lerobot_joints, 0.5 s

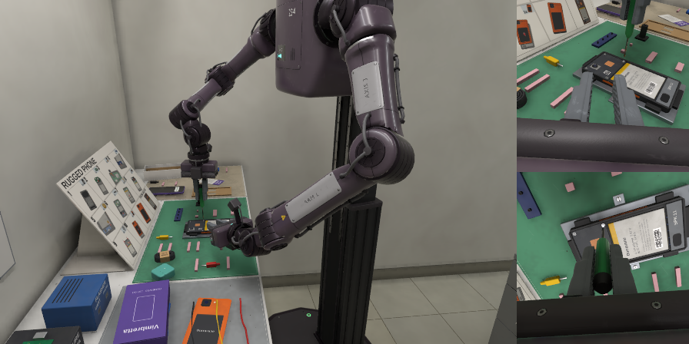R joints 41 43 -75 99 -72 -37 70, 364 -163 111, 0 0 -100, -91 42 0, 14. L joints 7 36 -62 76 -12 35 -166, 354 6 90, 31 -93 -21, -95 -31 0, 20. Torso joints 936. Base. Camera 504 862 562, -30 -89 -34, -95 32 0
{"right_j1.pos": 41.2, "right_j2.pos": 42.6, "right_j3.pos": -75.5, "right_j4.pos": 98.8, "right_j5.pos": -72.5, "right_j6.pos": -36.8, "right_j7.pos": 70.3, "right_grip.pos": 13, "left_j1.pos": 7.0, "left_j2.pos": 36.1, "left_j3.pos": -62.2, "left_j4.pos": 75.8, "left_j5.pos": -11.8, "left_j6.pos": 34.5, "left_j7.pos": -165.7, "left_grip.pos": 18, "t1.pos": 935.9, "forward.pos": 0.0, "left.pos": 0.0, "turn_left.pos": 0.0}

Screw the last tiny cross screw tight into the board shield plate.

{"right_j1.pos": 48.6, "right_j2.pos": 43.5, "right_j3.pos": -85.3, "right_j4.pos": 100.6, "right_j5.pos": -68.8, "right_j6.pos": -33.1, "right_j7.pos": 15.3, "right_grip.pos": 0, "left_j1.pos": 6.9, "left_j2.pos": 36.1, "left_j3.pos": -62.2, "left_j4.pos": 76.0, "left_j5.pos": -11.8, "left_j6.pos": 34.4, "left_j7.pos": -165.7, "left_grip.pos": 18, "t1.pos": 935.4, "forward.pos": 0.0, "left.pos": 0.0, "turn_left.pos": 0.0}
